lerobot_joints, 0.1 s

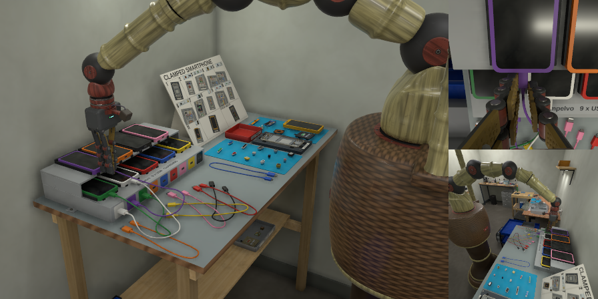R joints -13 61 18 47 0 54 11, 800 176 115, 0 -1 -100, 4 -100 1, 11. Torso joints 417. Base. Camera -38 994 662, 45 -80 -40, -87 -50 1
{"j1.pos": -12.9, "j2.pos": 61.2, "j3.pos": 18.1, "j4.pos": 46.7, "j5.pos": -0.4, "j6.pos": 53.8, "j7.pos": 10.8, "grip.pos": 9, "t1.pos": 416.5, "forward.pos": 0.0, "left.pos": 0.0, "turn_left.pos": 0.0}

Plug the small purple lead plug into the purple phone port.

{"j1.pos": -12.8, "j2.pos": 61.6, "j3.pos": 17.7, "j4.pos": 45.9, "j5.pos": -0.5, "j6.pos": 53.5, "j7.pos": 10.7, "grip.pos": 0, "t1.pos": 416.6, "forward.pos": 0.1, "left.pos": 0.0, "turn_left.pos": 0.0}
